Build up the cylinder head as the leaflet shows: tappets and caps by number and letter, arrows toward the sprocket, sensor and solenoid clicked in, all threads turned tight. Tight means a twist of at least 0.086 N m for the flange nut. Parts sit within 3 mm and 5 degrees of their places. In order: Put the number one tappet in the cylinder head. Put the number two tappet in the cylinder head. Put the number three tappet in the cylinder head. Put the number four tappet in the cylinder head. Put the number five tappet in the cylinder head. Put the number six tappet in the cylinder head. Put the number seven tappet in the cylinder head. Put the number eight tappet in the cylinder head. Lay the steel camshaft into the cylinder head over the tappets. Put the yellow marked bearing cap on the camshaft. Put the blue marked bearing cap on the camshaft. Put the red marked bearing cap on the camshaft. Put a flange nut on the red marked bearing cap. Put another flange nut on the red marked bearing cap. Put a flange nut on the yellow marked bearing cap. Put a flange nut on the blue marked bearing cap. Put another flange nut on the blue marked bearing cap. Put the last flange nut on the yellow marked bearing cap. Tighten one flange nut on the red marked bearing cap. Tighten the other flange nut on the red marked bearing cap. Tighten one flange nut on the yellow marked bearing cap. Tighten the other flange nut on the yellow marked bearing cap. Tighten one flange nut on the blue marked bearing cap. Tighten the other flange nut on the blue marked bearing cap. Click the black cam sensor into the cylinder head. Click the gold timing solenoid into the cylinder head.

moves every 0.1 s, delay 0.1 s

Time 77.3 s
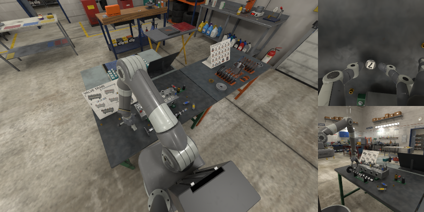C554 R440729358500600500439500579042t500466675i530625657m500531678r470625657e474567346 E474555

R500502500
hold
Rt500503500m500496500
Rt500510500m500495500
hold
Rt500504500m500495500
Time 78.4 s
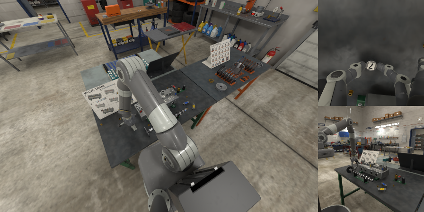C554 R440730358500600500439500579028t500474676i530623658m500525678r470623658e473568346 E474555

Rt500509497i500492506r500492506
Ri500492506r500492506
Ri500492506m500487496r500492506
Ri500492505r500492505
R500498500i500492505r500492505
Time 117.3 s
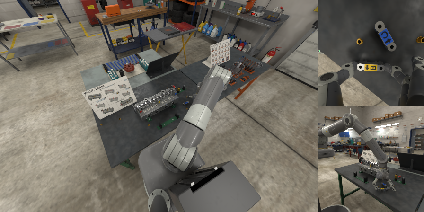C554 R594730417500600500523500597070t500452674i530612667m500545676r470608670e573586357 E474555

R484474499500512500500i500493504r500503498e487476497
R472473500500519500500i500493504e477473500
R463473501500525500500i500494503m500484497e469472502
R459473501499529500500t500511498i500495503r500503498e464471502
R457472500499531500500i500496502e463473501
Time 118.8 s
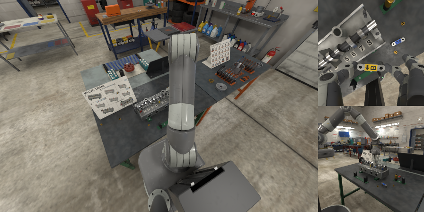C554 R535686417500600501599500485071t500452674i530594676m500546676r470605672e521547348 E474555

R454484501500531500500
R453489501500530500500
R454495501500528500500e473501494
R458499501500526500500e475504496
R465502500500521500500
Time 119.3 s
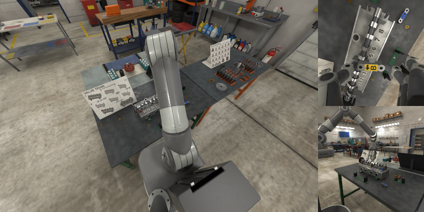C554 R509678418500600500574500433071t500452674i530594676m500546676r470605672e503545342 E474555

R473505500500515500500
R485508500500509501500
R495510500500504501500
R499506500
R499502500
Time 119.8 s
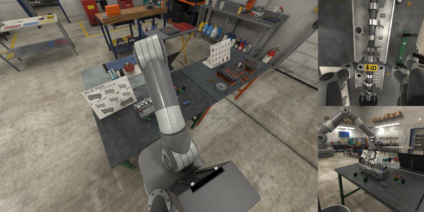C554 R497681418500600500554500416071t500452674i530594676m500546676r470605672e494548342 E474555

hold
hold
hold
R500505500
R500510501
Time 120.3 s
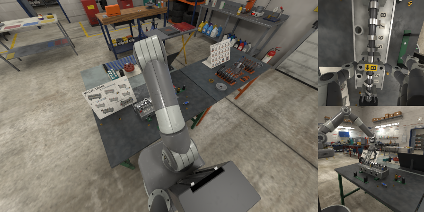C554 R497682418500600500554500416071t500452674i530594676m500546676r470605672e494549342 E474555

R501511501
R501510501
R501513500
R500516500
R500514500
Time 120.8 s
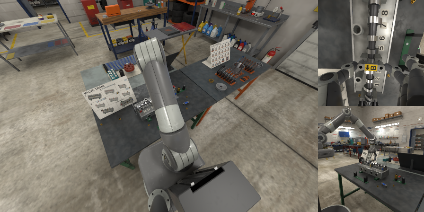C554 R497688418500600500554500416071t500452674i530594676m500546676r470605672e493552346 E474555

R500510500
R500505500
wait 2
R500501500t500505500m500492499r500501499
Rt500499500m500499500r500501500
Rt500498502m500501502
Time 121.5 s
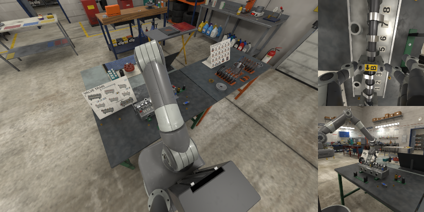C554 R497693418500600500554500416071t500452674i530594676m500546676r470605672e493555348 E474555

Rt500497501m500503502r500502499
Rt500497502m500503502
Rt500493501i500509496m500507501r500506496
Ri500519490r500511492
Rt500496500i500518490m500504500r500513490
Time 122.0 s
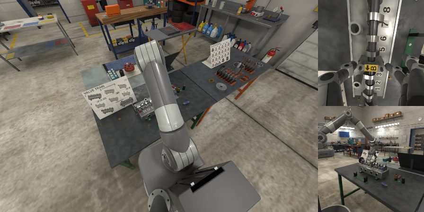C554 R497693418500600500554500416080t500447676i530595675m500551678r470606671e493555348 E474555

Ri500516490r500513490
Ri500513491r500509492
R500498500i500511492r500506495
R500495500i500507494r500503497
R500489500
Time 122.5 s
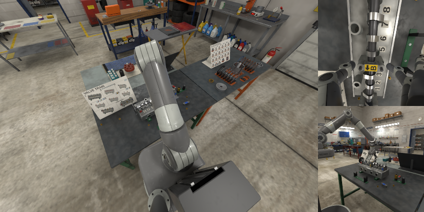C554 R497693418500600500554500416088t500443676i530622660m500555678r470623659e493555348 E474555

R500483500
R500482500i500504497r500501499
R501487499
R501492500i500503497
hold
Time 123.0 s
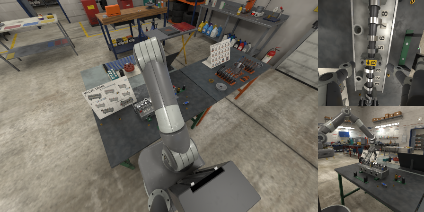C554 R497685418500600500554500416088t500443676i530624658m500555678r470624657e494551344 E474555

hold
hold
R504497500500498500500
R510494501500495500500t500499500m500501500
R523493503500489500500
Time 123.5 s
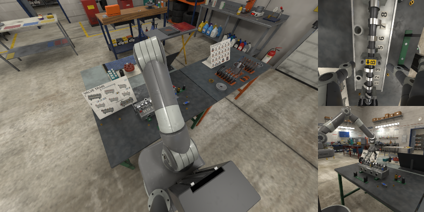C554 R498684418500600500555500417088t500443676i530625657m500555678r470624657e494550343 E474555

R537493505500483500500
R549492507500477500500e535495506
R557493508500473500500e540496507
R561496508500471500500e540500509
R560502508500470500500e540504510
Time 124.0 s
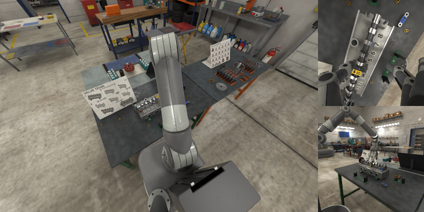C554 R519680421500600500581500442089t500443676i530625657m500555678r470624657e509547346 E474555

R559509508500470500500
R558515508500470500500
R557522507500471500500
R554526507500471500500
R552529507501472500500
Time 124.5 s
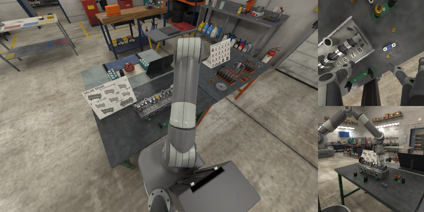C554 R552686426500600500600500496089t500443676i530625657m500555678r470624657e531554353 E474555

R549531507501474500500
R539538505501479500500
R527544504501485499500
R514545502501492499500
R504541501501497500500
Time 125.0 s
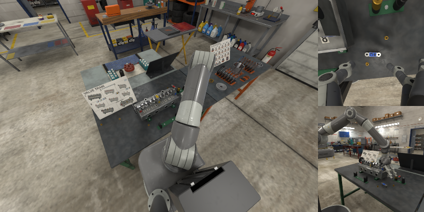C554 R576706429500600499592501540089t500443676i530625657m500555678r470624657e549571361 E474555

R500530500e508520507
R499518500
R499507500
hold
hold
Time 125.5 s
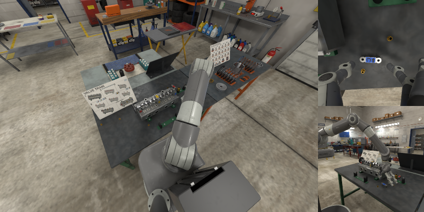C554 R577720429499600500591501542089t500443676i530625657m500555678r470624657e553581364 E474555

hold
hold
R499507500
R499515500
R500520500500501500500
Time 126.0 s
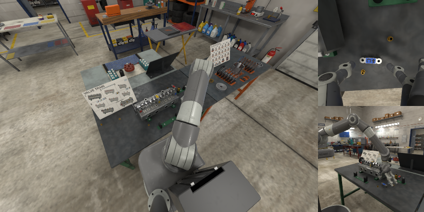C554 R577723429500600500591500542089t500443676i530625657m500555678r470624657e553581365 E474555

R500521500
R500518500
R500512500
R500506500
hold
